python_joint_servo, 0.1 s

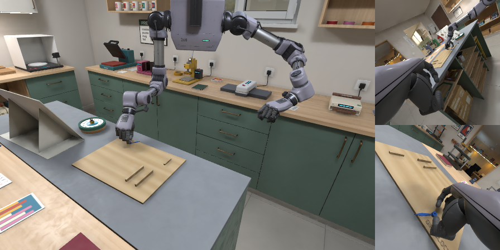R joints -3 0 97 3 -51 -4, 486 -266 898, 10 0 -99, 99 5 10, 12, tips 16 27 109, 23 65 110, 5 44 74, -11 40 66, -27 38 59. L joints -17 67 103 120 -52 -78, 379 381 1023, 14 -31 -94, -40 85 -34, 10, tips 15 -29 108, 22 -64 109, 5 -44 74, -11 -40 66, -27 -38 59. Torso joints 775. Base. Camera 1314 148 1453, -88 -13 -46, -16 99 2
right.servo_j([-0.052, 0.006, 1.696, 0.049, -0.897, -0.067])
right.gripper.move(0.012)
right.move_thumb(0.016, 0.027, 0.109)
right.move_index(0.023, 0.065, 0.110)
right.move_middle(0.005, 0.044, 0.074)
right.move_ring(-0.011, 0.040, 0.066)
right.move_little(-0.027, 0.038, 0.059)
left.servo_j([-0.302, 1.164, 1.805, 2.099, -0.916, -1.368])
left.gripper.move(0.010)
left.move_thumb(0.015, -0.029, 0.108)
left.move_index(0.022, -0.064, 0.109)
left.move_middle(0.005, -0.044, 0.074)
left.move_ring(-0.011, -0.040, 0.066)
left.move_little(-0.027, -0.038, 0.059)
torso.move(0.775)
base.move(0.000, 0.000, 0.000)

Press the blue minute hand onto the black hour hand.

right.servo_j([-0.051, 0.005, 1.673, 0.050, -0.874, -0.068])
right.move_index(0.022, 0.065, 0.109)
right.move_ring(-0.012, 0.041, 0.065)
left.move_index(0.022, -0.063, 0.109)
left.move_ring(-0.011, -0.039, 0.066)
